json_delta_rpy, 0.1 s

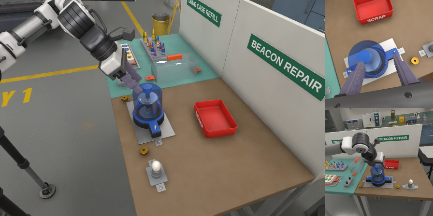R 658 -254 965, 51 -25 -82, -38 -92 4, 54. Camera 481 -725 1322, 36 64 -68, 88 -48 1

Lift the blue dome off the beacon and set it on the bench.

{"arm": {"position": {"x": 3.2, "y": 8.5, "z": 0.3}, "rotation": {"roll": 0.2, "pitch": -1.4, "yaw": -1.2}}}
